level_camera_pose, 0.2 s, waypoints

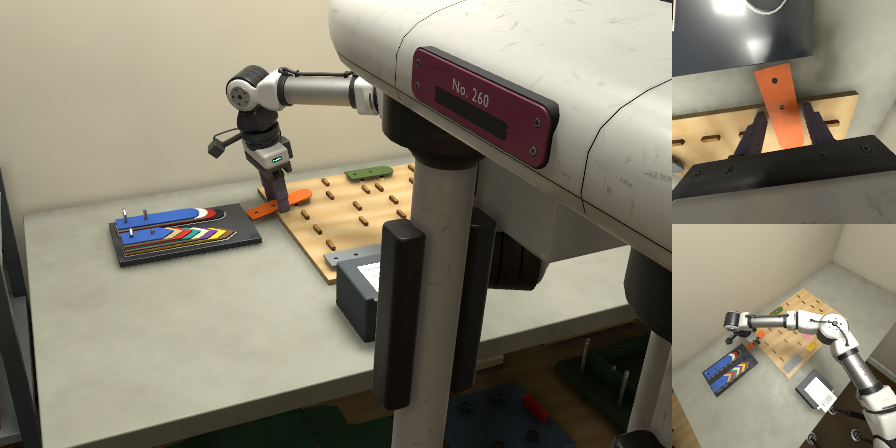R -104 594 1264, 18 98 8, -45 1 89, 50. Base. Camera 620, 0 45 89, 100 -1 0
R474649566518598508455501589050 B500500500

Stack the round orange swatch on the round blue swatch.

R474649566518598508455501589030
